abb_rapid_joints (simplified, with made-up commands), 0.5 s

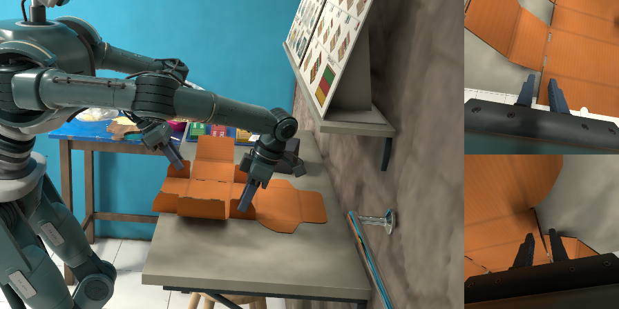R joints 96 21 -116 54 -61 90 33, 541 -197 44, -32 2 -95, -8 -100 1, 27. L joints 75 23 -97 131 -146 98 101, 379 30 45, 60 -6 -80, -9 -100 0, 24. Torso joints 383. Base. Camera 443 -1379 603, 5 94 -35, 100 -3 7
T_ROB_R: MoveAbsJ [95.7,21.3,-116.4,54.3,-61.2,89.6,32.6], v10, fine, tool0;
T_ROB_R: g_MoveTo 26.7;
T_ROB_L: MoveAbsJ [74.5,22.8,-96.7,130.8,-145.6,98.1,101.2], v10, fine, tool0;
T_ROB_L: g_MoveTo 24.4;
Set_torso [383.2];
Set_base [0.0,0.0,0.0];

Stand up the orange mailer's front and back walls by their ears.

T_ROB_R: MoveAbsJ [92.9,19.3,-116.5,49.9,-60.9,90.1,30.0], v40, fine, tool0;
T_ROB_R: g_MoveTo 23.7;
T_ROB_L: MoveAbsJ [74.6,22.4,-101.7,130.4,-150.6,96.8,104.3], v40, fine, tool0;
Set_base [-0.2,0.0,0.0];
